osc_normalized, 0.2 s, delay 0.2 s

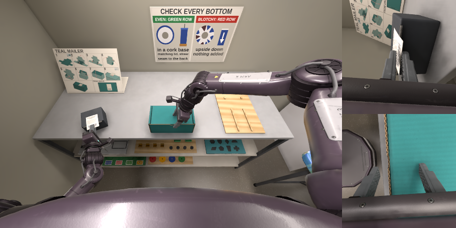R 505 -23 117, 0 34 -94, 100 3 1, 67. L 481 433 78, 90 40 -18, -16 -8 -98, 8. Base. Head 0 54. Camera 127 1 708, 58 0 -82, 0 -100 0

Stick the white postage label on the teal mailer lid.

[0.000, 0.000, 0.000, 0.000, 0.000, 0.000, -0.21, 0.002, 0.000, -0.001, 0.000, 0.000, 0.000, 1.00, 0.000, 0.000, 0.000, 0.000, 0.000]
